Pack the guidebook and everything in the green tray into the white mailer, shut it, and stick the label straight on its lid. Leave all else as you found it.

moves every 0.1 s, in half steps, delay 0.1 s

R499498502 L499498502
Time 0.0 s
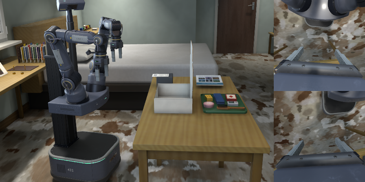C517 R442622729500600500534500594110e369557755 L461611812500600500534500594110e437554886

B501497502
B504491507
L498500499 B508482514
B512472521
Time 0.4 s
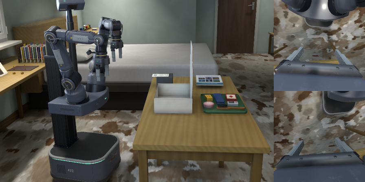C517 R445622727500600500532500595110e371557751 L461611810500600500532500595110e437554883

B516464528
B519457534
B523450539
B525444544
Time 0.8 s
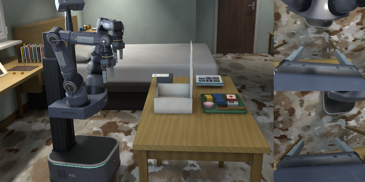C517 R457622713500600500522500597110e381557730 L465611797500600500522500597110e433554868

B527441546
B528439548
B530436550
B529437549
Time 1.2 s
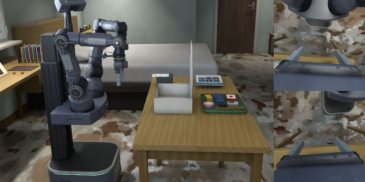C517 R476622696500600500508500600110e399557702 L473611780500600500508500600110e431554846

B528439547
B527441547
B525445543
B522451538
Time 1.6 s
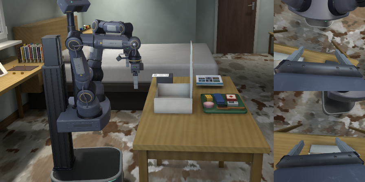C517 R498622682499600500495500600110e420557677 L483611764500600500495500600110e432554825

B519457533
B515465527
B512473522
B508482514
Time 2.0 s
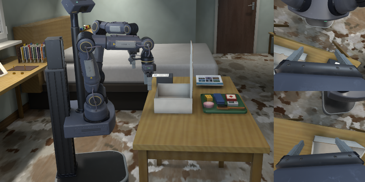C517 R511622674499600500486500599110e434557664 L489611756500600500486500599110e434554812

B504492506
hold
hold
hold
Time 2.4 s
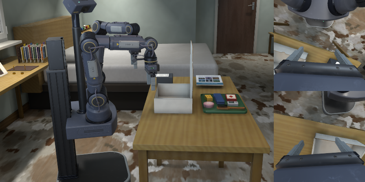C517 R513622674500600500485500599110e436557662 L490611755500600500485500599110e434554810

hold
L521504517493494495466
R497498501 L544508536485488488500
L562510550479484483500
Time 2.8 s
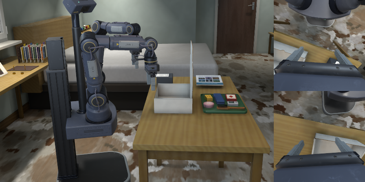C517 R513622674500600500485500599110e436557662 L495612758504600495481506598110e433555812

L571510555475482482500
L575510557475480482500
L578510558476478480500
L576510557476480480500
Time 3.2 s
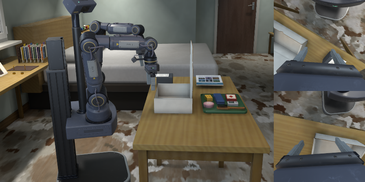C517 R513622674500600500485500599110e436557662 L509614769516597481471524593076e430555815

L576510557476480480500
L578510560476480480500
L578510558476480480500
L576508559476480480500
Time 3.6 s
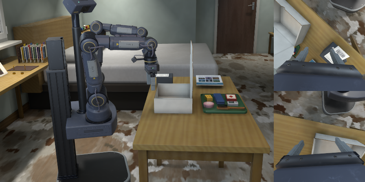C517 R513622674500600500485500599110e436557662 L526616781534588467463544582076e430556817

L576508559474480479500
L576506559474480479500
L579508561475480482500
L578506560475480482500
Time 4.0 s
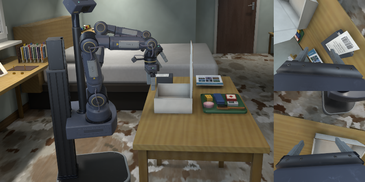C517 R513622674500600500485500599110e436557662 L545618796553574457459566564076e438558820

L577508562476480480500
L573506560476480480500
L573506560476480480500
L577506562474478479500
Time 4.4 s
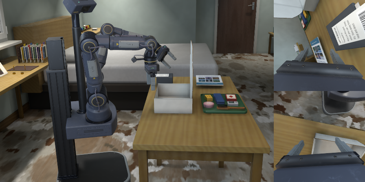C517 R513622674500600500485500599110e436557662 L561620809568557454462581544076e447563825

L579506563474478479500
L575504561476480480500
L576506564476480480500
L576508564476480480500
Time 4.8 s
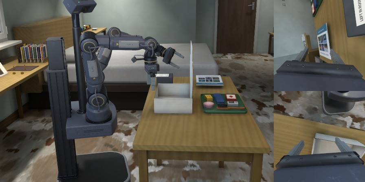C517 R513622674500600500485500599110e436557662 L578622822582538457469592523076e458572834

L575516561475480482500
L566532547479484483500
L554550532484488487500
L540564513
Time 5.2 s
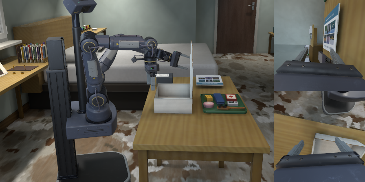C517 R513622674500600500485500599110e436557662 L592629833590522462478597505076e468587843

L526568499497496497500
L518564492
L513556494
L506530496
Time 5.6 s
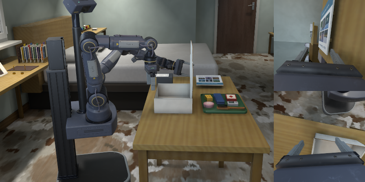C517 R513622674500600500485500599110e436557662 L597643833591520464479598503076e473597846

L501510496
hold
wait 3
L496496499
hold
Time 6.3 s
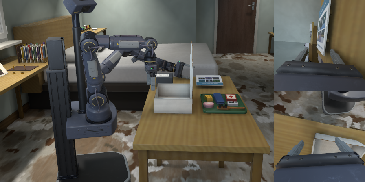C517 R513622674500600500485500599110e436557662 L598644832591520464479598503076e474598846

hold
hold
L516496493
L535496488
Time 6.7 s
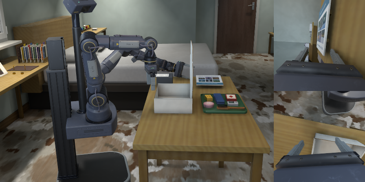C517 R513622674500600500485500599110e436557662 L598644832591520464479598503076e474598846

L543498482
L542500486
L540498485
L537498487
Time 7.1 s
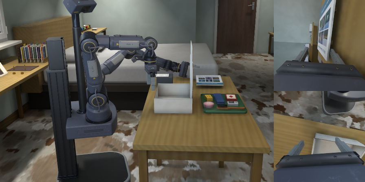C517 R513622674500600500485500599110e436557662 L607644829591520464479598504076e481602842

L523498490
hold
hold
L497496501500500500460
L497498501500500500460
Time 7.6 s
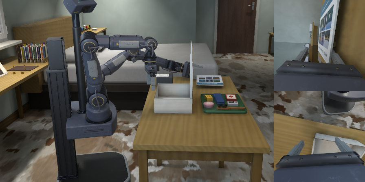C517 R513622674500600500485500599110e436557662 L611644828591520464479598504076e485605838

L498498499500500500460
L498498499
hold
L498496499501500498460
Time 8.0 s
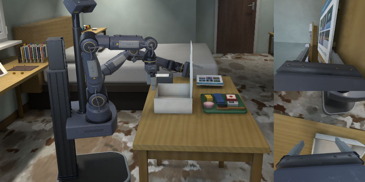C517 R513622674500600500485500599110e436557662 L611644828591521464479598504058e485604838

L498498499501500498460
L498498499500500500463
hold
hold
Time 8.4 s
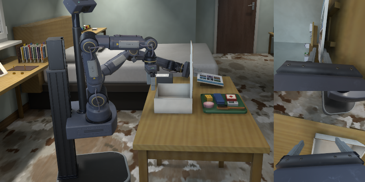C517 R513622674500600500485500599110e436557662 L611644828591520464480598504015e485605838

hold
hold
hold
hold
L492466503
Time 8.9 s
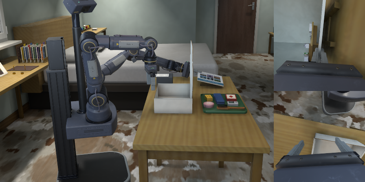C517 R513622674500600500485500599110e436557662 L611644828591521464479598504007e485604838

L484434507
L476408506498500499500
L467402502497500501500
L449408498500500506500
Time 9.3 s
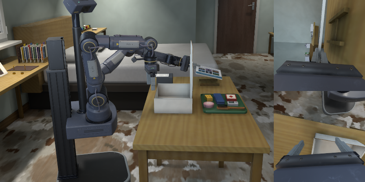C517 R513622674500600500485500599110e436557662 L608630829591521464479598504007e481597837

L431420490500500511500
L415438482500498517500
L405454480503498520500
L400464476502498522500
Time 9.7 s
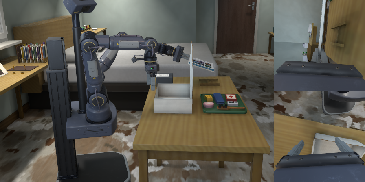C517 R513622674499600500485500599110e436557662 L592615826588531465469595505007e468579833

L398468476502498522500
L396468475502500522500
L398470476502500522500
L397470473502498522500
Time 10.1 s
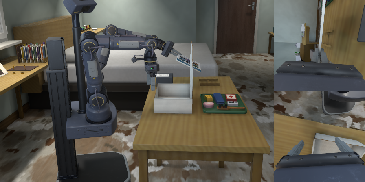C517 R513622674499600500485500599110e436557662 L571609821582546467453588507007e450564825

L400470470502498522500
L406470455500498522500
L419474437500498522500
L446482417501500515500
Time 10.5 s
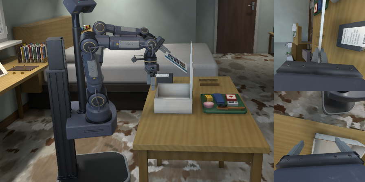C517 R513622674500600500485500599110e436557662 L550603814574559469440579507007e432557820

L469486398500502511500
L485492389499500508500
L492494392499500508500
L495494391498502506500
